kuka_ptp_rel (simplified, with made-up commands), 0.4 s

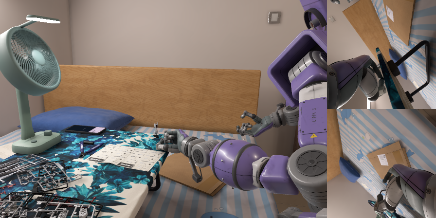R joints 117 33 -123 130 -24 -60 -88, 483 52 246, 63 73 25, 29 7 -95, 23, tips 17 21 107, 17 73 108, 6 43 74, -10 40 66. L joints -7 40 31 119 -129 -3 93, 459 478 238, 77 63 -11, -63 77 -3, 0, tips 18 -36 105, 19 -55 107, 6 -45 64, -10 -42 57. Torso joints 189. Camera -267 903 563, 82 -51 -24, -53 -85 1

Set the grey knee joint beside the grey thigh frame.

L: PTP_REL {A1 -1.24, A2 2.05, A3 -1.16, A4 -1.39, A5 0.05, A6 -2.80, A7 0.10}
L: SET_index({index_x 0.8, index_y 1.3, index_z -0.6})
